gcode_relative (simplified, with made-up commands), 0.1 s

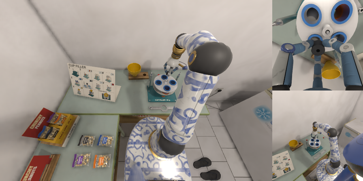R 536 -102 244, 0 1 -100, -17 99 1, 26, tips 0 -19 146, 18 10 146, -19 11 146. Base. Camera 12 152 757, 57 1 -82, 1 -100 0

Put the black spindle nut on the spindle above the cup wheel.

G91 G1 X-7.0 Y0.5 Z-2.4 A0.0 B-0.1 C7.9 S11.0
